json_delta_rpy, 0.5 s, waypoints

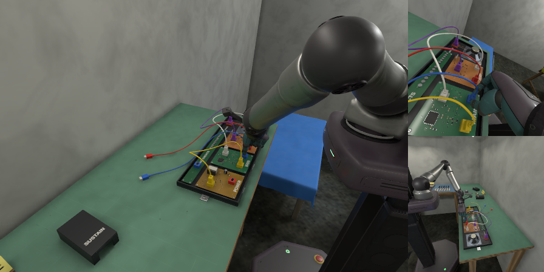R 373 -106 50, 18 -8 -98, -30 -95 3, 3, tips 13 35 124, 16 61 125, 6 45 63, -10 43 56, -22 42 51. Base. Camera 362 635 557, 19 -82 -53, -97 -25 4

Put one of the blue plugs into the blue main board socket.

{"arm": {"position": {"x": 0.3, "y": 0.0, "z": 1.7}, "rotation": {"roll": 0.0, "pitch": -0.1, "yaw": 0.0}, "grip": 0.17, "thumb": {"thumb_x": 1.9, "thumb_y": -9.9, "thumb_z": -0.1}, "index": {"index_x": -0.2, "index_y": 7.3, "index_z": 0.0}, "middle": {"middle_x": 0.0, "middle_y": -1.3, "middle_z": 7.7}, "ring": {"ring_x": 0.1, "ring_y": -2.6, "ring_z": 7.5}, "little": {"little_x": 0.9, "little_y": -2.3, "little_z": 5.4}}, "base": {"forward": 0.3, "left": 0.0, "turn_left": 0.0}}
